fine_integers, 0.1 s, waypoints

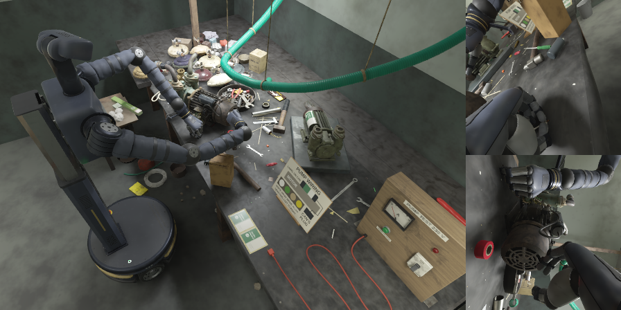R 737 -102 894, 74 49 -46, -43 87 24, 26, tips 15 26 125, 24 67 125, 6 67 126, -10 41 66, -21 39 59. L 532 22 756, 5 -6 -100, -39 92 -8, 0, tips 17 -37 106, 19 -52 108, 7 -44 68, -10 -41 61, -21 -40 55. Base. Camera 34 -1117 1932, 37 57 -73, 83 -55 0
73744,-10186,89364,-3246,20625,5351,2602,1524,2634,12468,2406,6744,12526,635,6729,12559,-1028,4067,6588,-2132,3855,5936,53209,2207,75591,-6268,30376,-1091,0,1717,-3654,10595,1904,-5215,10785,683,-4408,6834,-1020,-4133,6134,-2114,-3953,5546,0,0,0

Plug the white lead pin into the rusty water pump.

73709,-10348,89398,-3276,20659,5350,2697,1542,2657,12465,2403,6678,12524,637,6691,12561,-1031,4067,6598,-2098,3859,5942,53490,2234,75494,-6237,30861,-1314,0,1864,-3981,10505,1965,-4864,10642,674,-4422,6700,-1029,-4142,6147,-2079,-4066,5400,-4,1,-7
